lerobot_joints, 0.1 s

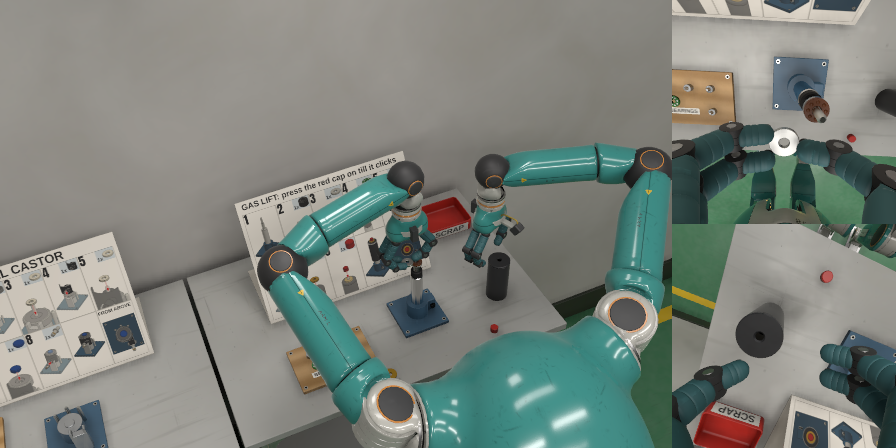R joints 134 74 -90 113 -69 86 130, 463 -177 149, 0 -1 -100, -43 90 -1, 57, tips 0 -37 136, 12 37 137, -12 37 137. L joints 131 47 -72 97 -70 99 -9, 461 21 206, 0 0 -100, 0 -100 0, 16, tips 0 18 129, 12 -16 131, -12 -14 130. Torso joints 373. Base. Camera -588 490 1404, 70 -21 -68, -36 -93 -8
{"right_j1.pos": 133.6, "right_j2.pos": 73.8, "right_j3.pos": -90.3, "right_j4.pos": 112.6, "right_j5.pos": -69.3, "right_j6.pos": 85.9, "right_j7.pos": 129.9, "right_grip.pos": 45, "right_thumb_x.pos": 0.0, "right_thumb_y.pos": -37.4, "right_thumb_z.pos": 136.3, "right_index_x.pos": 11.5, "right_index_y.pos": 37.0, "right_index_z.pos": 136.9, "right_middle_x.pos": -11.5, "right_middle_y.pos": 37.0, "right_middle_z.pos": 136.7, "left_j1.pos": 131.2, "left_j2.pos": 47.3, "left_j3.pos": -71.6, "left_j4.pos": 96.6, "left_j5.pos": -70.4, "left_j6.pos": 98.6, "left_j7.pos": -9.3, "left_grip.pos": 13, "left_thumb_x.pos": 0.0, "left_thumb_y.pos": 18.3, "left_thumb_z.pos": 129.2, "left_index_x.pos": 11.5, "left_index_y.pos": -15.8, "left_index_z.pos": 131.0, "left_middle_x.pos": -11.5, "left_middle_y.pos": -14.0, "left_middle_z.pos": 130.5, "t1.pos": 373.2, "forward.pos": 0.0, "left.pos": 0.0, "turn_left.pos": 0.0}

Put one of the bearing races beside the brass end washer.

{"right_j1.pos": 137.4, "right_j2.pos": 66.5, "right_j3.pos": -89.0, "right_j4.pos": 107.2, "right_j5.pos": -66.0, "right_j6.pos": 88.3, "right_j7.pos": 132.9, "right_grip.pos": 45, "right_thumb_x.pos": 0.0, "right_thumb_y.pos": -37.4, "right_thumb_z.pos": 136.4, "right_index_x.pos": 11.5, "right_index_y.pos": 36.9, "right_index_z.pos": 137.0, "right_middle_x.pos": -11.5, "right_middle_y.pos": 37.3, "right_middle_z.pos": 137.1, "left_j1.pos": 127.3, "left_j2.pos": 53.9, "left_j3.pos": -72.0, "left_j4.pos": 107.3, "left_j5.pos": -71.5, "left_j6.pos": 95.3, "left_j7.pos": -6.7, "left_grip.pos": 1, "left_thumb_x.pos": 0.0, "left_thumb_y.pos": 14.7, "left_thumb_z.pos": 127.4, "left_index_x.pos": 11.5, "left_index_y.pos": -11.9, "left_index_z.pos": 129.2, "left_middle_x.pos": -11.5, "left_middle_y.pos": -11.9, "left_middle_z.pos": 129.8, "t1.pos": 372.2, "forward.pos": 0.0, "left.pos": 0.0, "turn_left.pos": 0.0}
